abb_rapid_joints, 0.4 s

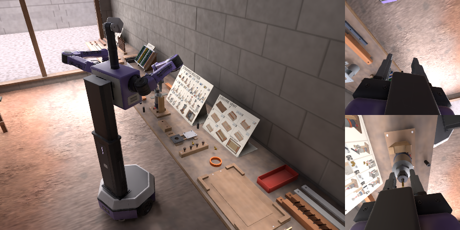R joints 114 16 59 101 89 75 -18, 452 -18 202, 0 0 -100, -94 33 0, 37. L joints 59 114 116 121 -52 -97 -116, 330 501 252, 0 0 -100, -43 90 0, 52. Torso joints 814. Base. Camera -938 -1329 1131, 66 54 -52, 63 -77 -1
T_ROB_R: MoveAbsJ [113.9,15.9,58.6,100.6,89.4,74.9,-18.2], vmax, fine, tool0;
T_ROB_R: g_MoveTo 37.4;
T_ROB_L: MoveAbsJ [58.9,113.9,115.6,120.7,-52.1,-97.0,-116.1], vmax, fine, tool0;
T_ROB_L: g_MoveTo 51.9;
Set_torso [813.6];
Set_base [0.0,0.0,0.0];

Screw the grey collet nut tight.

T_ROB_R: MoveAbsJ [113.8,16.1,58.7,100.5,89.3,74.9,-77.4], vmax, fine, tool0;
